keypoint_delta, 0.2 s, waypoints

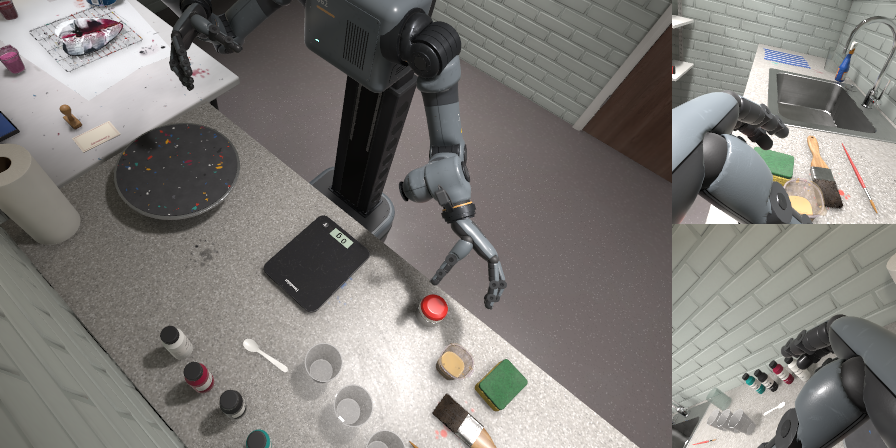R -199 570 716, 69 24 -69, -72 7 -69, 96, tips 17 -13 122, 29 106 124, 6 107 125, -18 107 121. L 313 733 309, -28 62 -73, -90 10 43, 90, tips 17 7 124, 28 -100 125, 6 -100 125, -17 -100 121. Camera 928, 8 85 52, 100 -9 0

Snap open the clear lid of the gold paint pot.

R500500500 L502543483519513496524506509t500500500i500499500m500500500r500500500
